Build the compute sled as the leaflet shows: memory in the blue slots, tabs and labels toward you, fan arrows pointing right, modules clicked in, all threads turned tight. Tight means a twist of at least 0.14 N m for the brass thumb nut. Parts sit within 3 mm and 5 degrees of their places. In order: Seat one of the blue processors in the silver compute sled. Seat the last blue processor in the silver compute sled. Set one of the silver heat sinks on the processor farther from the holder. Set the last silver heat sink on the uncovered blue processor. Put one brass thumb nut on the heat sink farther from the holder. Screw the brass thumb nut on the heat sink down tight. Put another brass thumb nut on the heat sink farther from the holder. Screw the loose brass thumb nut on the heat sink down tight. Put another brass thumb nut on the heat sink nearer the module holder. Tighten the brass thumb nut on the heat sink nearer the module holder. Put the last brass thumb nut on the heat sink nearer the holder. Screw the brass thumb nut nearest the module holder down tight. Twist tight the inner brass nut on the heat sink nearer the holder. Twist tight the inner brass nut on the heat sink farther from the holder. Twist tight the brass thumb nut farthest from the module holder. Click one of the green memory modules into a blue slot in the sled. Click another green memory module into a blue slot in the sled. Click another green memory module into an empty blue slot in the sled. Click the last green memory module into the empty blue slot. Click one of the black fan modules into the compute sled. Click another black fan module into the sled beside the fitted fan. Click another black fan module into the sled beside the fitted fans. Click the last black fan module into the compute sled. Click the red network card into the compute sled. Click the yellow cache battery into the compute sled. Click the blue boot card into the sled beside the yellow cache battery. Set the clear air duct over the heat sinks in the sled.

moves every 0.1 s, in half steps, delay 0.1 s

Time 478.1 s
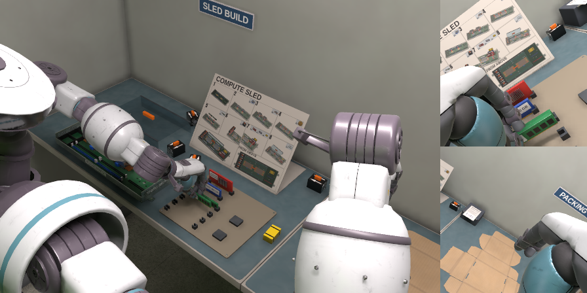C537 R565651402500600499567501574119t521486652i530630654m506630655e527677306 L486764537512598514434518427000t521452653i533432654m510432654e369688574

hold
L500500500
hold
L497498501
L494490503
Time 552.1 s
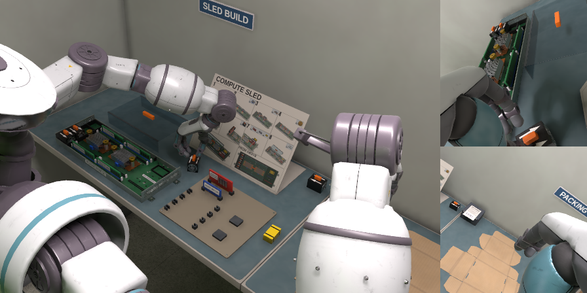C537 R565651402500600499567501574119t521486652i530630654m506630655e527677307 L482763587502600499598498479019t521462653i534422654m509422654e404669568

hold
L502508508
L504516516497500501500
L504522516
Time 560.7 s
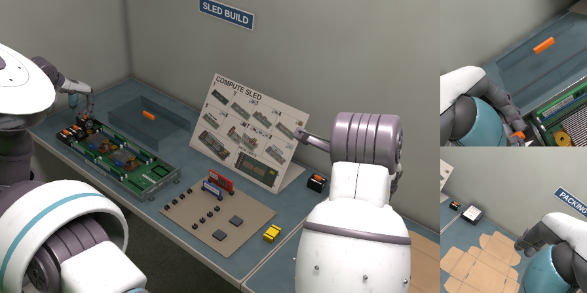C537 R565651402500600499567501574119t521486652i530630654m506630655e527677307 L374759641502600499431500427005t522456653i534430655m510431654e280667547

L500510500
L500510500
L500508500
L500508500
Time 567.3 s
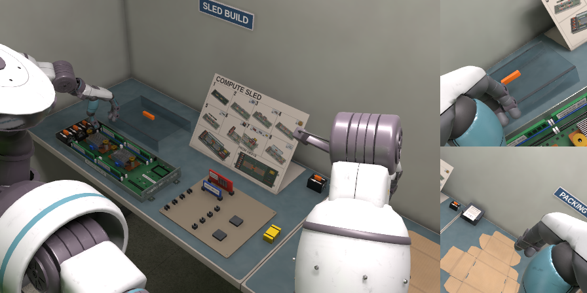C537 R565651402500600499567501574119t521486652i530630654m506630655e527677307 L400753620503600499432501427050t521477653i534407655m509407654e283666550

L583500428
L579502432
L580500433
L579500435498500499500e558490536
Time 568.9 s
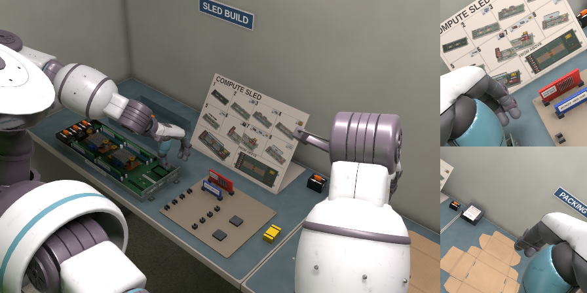C537 R565651402500600499567501574119t521486652i530630654m506630655e527677307 L470752561506600498433503426050t521477653i534406655m509407654e343663575

L580498433e602508504
L577500434e605508498
L580500433501498498500e603508493
L582500434e606510488
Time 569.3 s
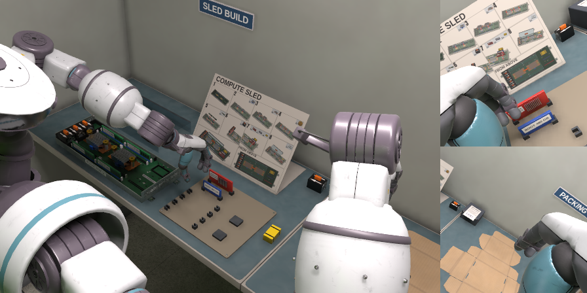C537 R565651402500600499567501574119t521486652i530630654m506630655e527677307 L488752546507600498433503426050t521477653i534406655m509407654e366665576

L583498440499500497500e602508483
L585504445e598512478
L592498456499500497500e596510474
L597498468e593508471
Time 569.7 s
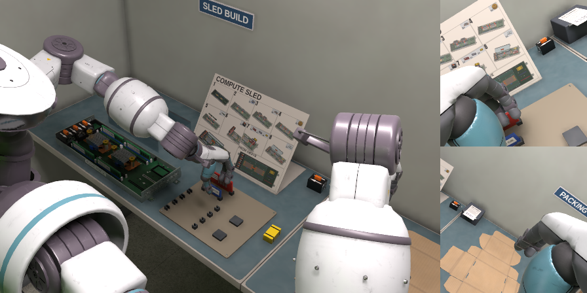C537 R565651402500600499567501574119t521486652i530630654m506630655e527677307 L509752532508600497434504425050t521477653i534406655m509407654e394667571

L599502481499498497500e587512469
L603498497500498496500e576508468
L601502510500500496500e569510468
L599500525500500496500e559510470
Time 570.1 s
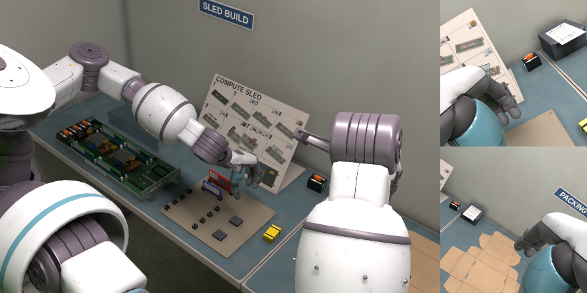C537 R565651402500600499567501574119t521486652i530630654m506630655e527677307 L528752529509600497435504424050t521477653i534406655m509407654e408669566

L594502538500498496500e553512473
L591498550501498494500e546510473
L587500557e541512473
L584498562501500494500e542510471
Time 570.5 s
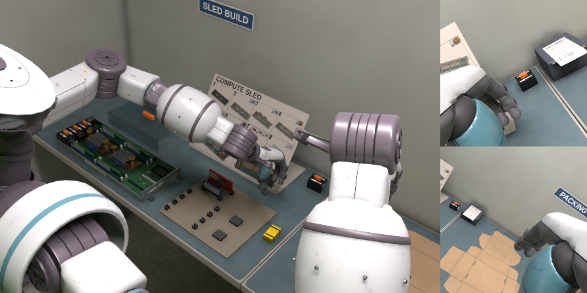C537 R565651402500600499567501574119t521486652i530630654m506630655e527677307 L551753537511599497435505424050t521477653i534406655m509407654e424671557

L581502563500498493500e544514468
L582506566e549520464
L582508566e553524457
L580518565500498496500e558530448
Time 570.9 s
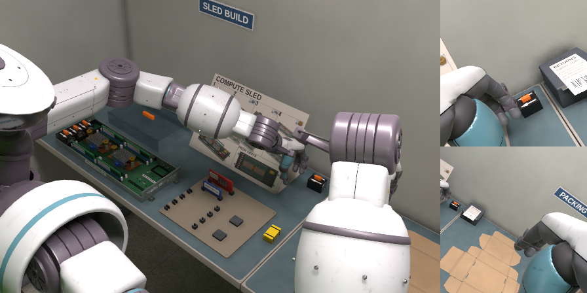C537 R565651402500600499567501574119t521486652i530630654m506630655e527677307 L570753550514599496436505423050t521477653i534406655m509406654e435675549

L580522565501498494500e564534438
L571536557
L559548546503498495500e558560423
L539552532e544560433
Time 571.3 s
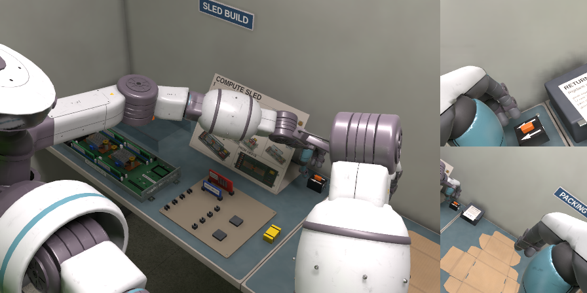C537 R565651402500600499567501574119t521486652i530630654m506630655e527677307 L584758561515599495437506423050t521477653i534406655m509406654e446681537

L517548519e524542454
L505532512e510522478
Le501508494
hold
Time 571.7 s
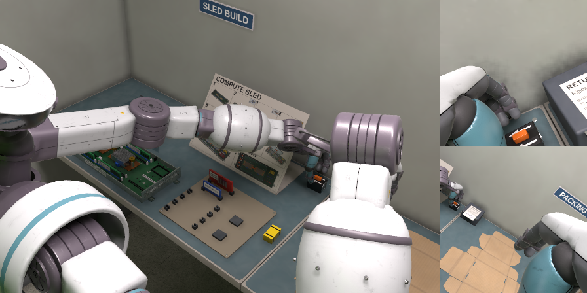C537 R565651402500600499567501574119t521486652i530630654m506630655e527677307 L590767566516599496437507422050t521477653i534406655m509406654e453690526

hold
hold
L505510499
L511514497
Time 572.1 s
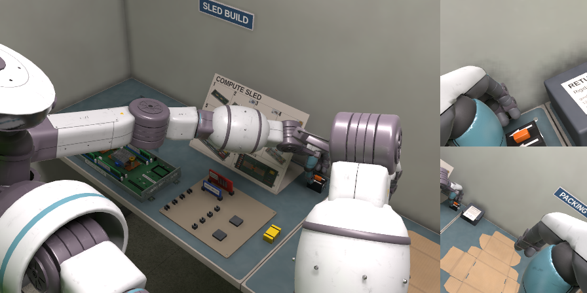C537 R565651402500600499567501574119t521486652i530630654m506630655e527677307 L590768566517598496437508422050t521477653i534406655m509406654e453691526

L510518494501500498500
L506520497
L503520499
L502516501
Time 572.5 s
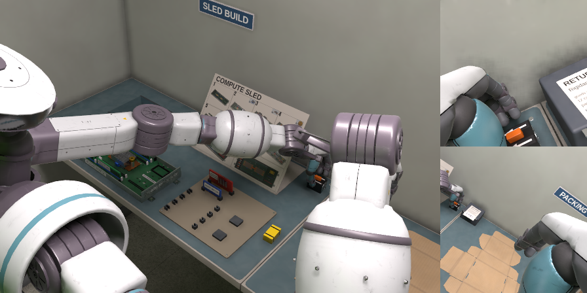C537 R565651402500600499567501574119t521486652i530630654m506630655e527677307 L592772565517598497437508422050t521477653i534406655m509406654e456693521

L501510503
L501508498
hold
hold
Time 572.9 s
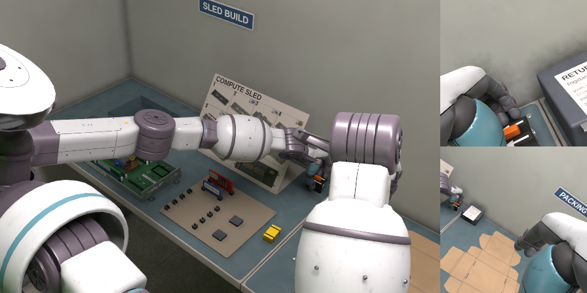C537 R565651402500600499567501574119t521486652i530630654m506630655e527677307 L592774565518598497437509422050t521477653i534406655m509406654e457695518

hold
Lt500496500i500504500m500504500
Lt500494500i500506500m500505500
Li500506500m500505500
Lt500496500i500506500m500505500
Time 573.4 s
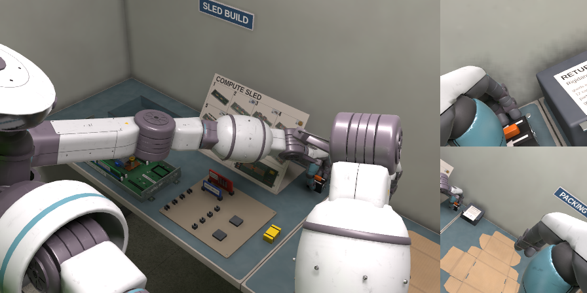C537 R565651402500600499567501574119t521486652i530630654m506630655e527677307 L592774565518598497437509422044t521474653i534410655m509410654e457695518

Lt500502500i500506500m500505500
Lt500502500i500501500m500505500
Lt500497499i499503499m500501499
Lt501487498i499505499m500503499
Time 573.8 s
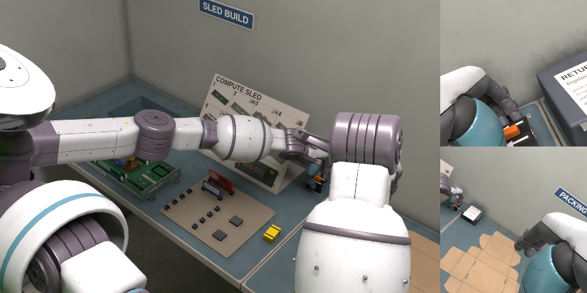C537 R565651402500600499567501574119t521486652i530630654m506630655e527677307 L592774565518598497437509422039t521474653i534415655m509415655e457695518

Lt502480496i499509498m499506498
Lt502479495i499511497m499508497
Lt502479495i499512497m499510497
hold
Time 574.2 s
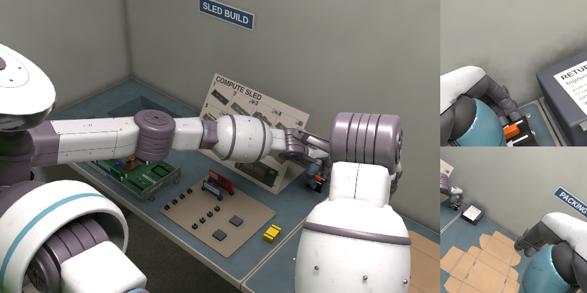C537 R565651402500600499567501574119t521486652i530630654m506630655e527677307 L592774565518598497437509422035t521470653i534415655m509415654e457695518

hold
L500494500
L500486500
L499474502
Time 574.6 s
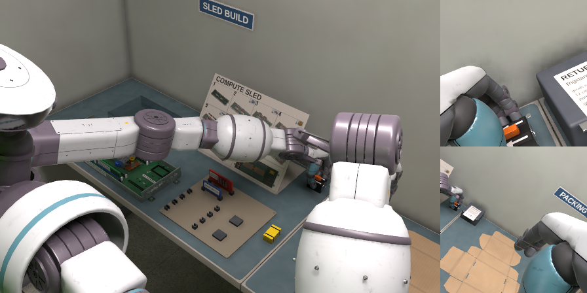C537 R565651402500600499567501574119t521486652i530630654m506630655e527677307 L592773565518598497438509422034t521471653i534416655m509416654e457694519

L500466500
L499470502
L498480499
hold
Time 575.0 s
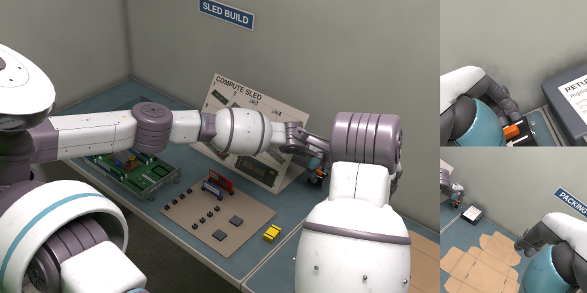C537 R565651402500600499567501574119t521486652i530630654m506630655e527677307 L592768565518598497438509422034t521471653i534416655m509416654e455692523

L502496501
hold
hold
L500484500
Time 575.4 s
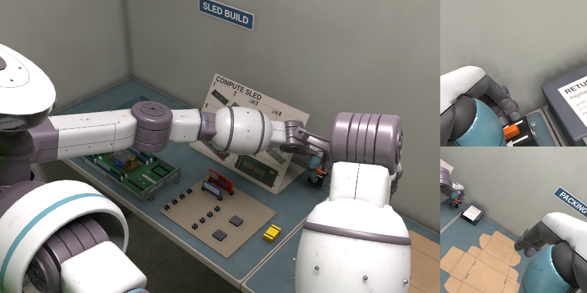C537 R565651402500600499567501574119t521486652i530630654m506630655e527677307 L592767565518598497437509422034t521471653i534416655m509416654e455691523

L498466499
L489444491e478462543
L477438480500498500500e463464560
L456450461499496502500e446482570
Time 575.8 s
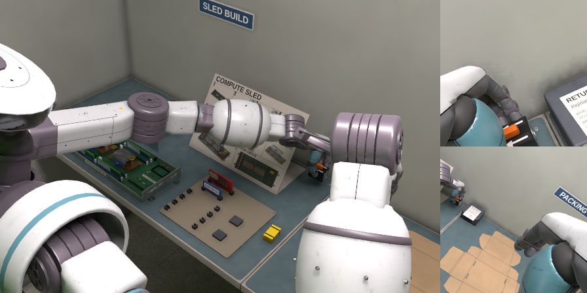C537 R565651402499600499567501574119t521486652i530630654m506630655e527677307 L591758564518598497438509422034t521471653i534416655m509416654e453687528

L436476442499494502500e436496574
L428490433500492500500e436494567
L424496428499492502500e443494555
L421500424497492501500e449496544
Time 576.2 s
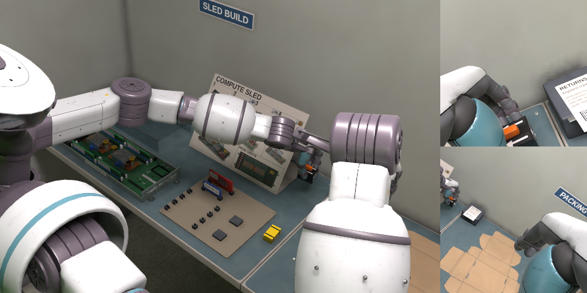C537 R565651402499600499567501574119t521486652i530630654m506630655e527677307 L575753550518598499443510419034t521471653i534416655m509416654e436684546

L420502423496492502500e456500537
L420500426498492503500e462500529
L419502428498490503500e468504523
L416502433499490502500e468502523
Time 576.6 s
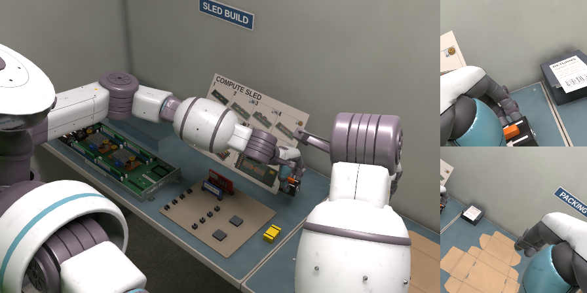C537 R565651402499600499567501574119t521486652i530630654m506630655e527677307 L560753536519598500447510416034t521471653i534416655m509416654e429684552

L411502439499490502500e466504522
L404502458498488503500e460506525
L398500476498488503500e451504529
L397504503498488503500e439502534
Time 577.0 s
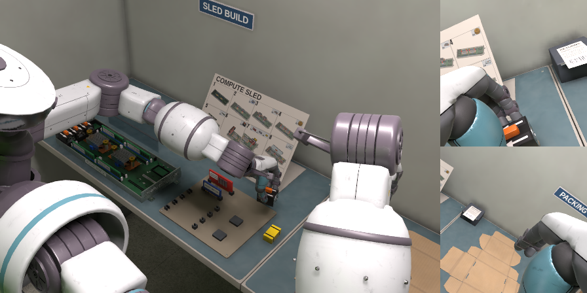C537 R565651402499600499567501574119t521486652i530630654m506630655e527677307 L540752525519598501455510411034t521471653i534416655m509416654e421685558

L401502528499488502500e431498536
L410502552501488503500e423496537
L419502569500488504500e420496535
L430500582498490503500e417492531
